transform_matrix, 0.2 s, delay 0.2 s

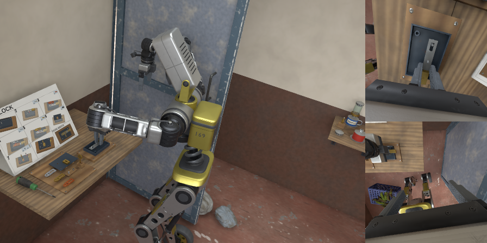R 304 -181 1152, 0 0 -100, 0 -100 0, 110. L 457 21 858, 0 0 -100, 98 -20 0, 18. Base. Camera -237 1425 2005, 16 -83 -53, -95 -27 14
right matrix: 1.000 -0.002 0.001 0.304 -0.002 -1.000 0.000 -0.181 0.001 0.000 -1.000 1.152; gripper: 0.110
left matrix: 0.201 0.980 0.002 0.457 0.980 -0.201 0.003 0.021 0.003 0.002 -1.000 0.858; gripper: 0.018
base: 0.000 0.000 0.000

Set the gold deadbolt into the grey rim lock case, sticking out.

left matrix: 0.202 0.979 0.003 0.457 0.979 -0.202 0.002 0.021 0.003 0.003 -1.000 0.852; gripper: 0.000
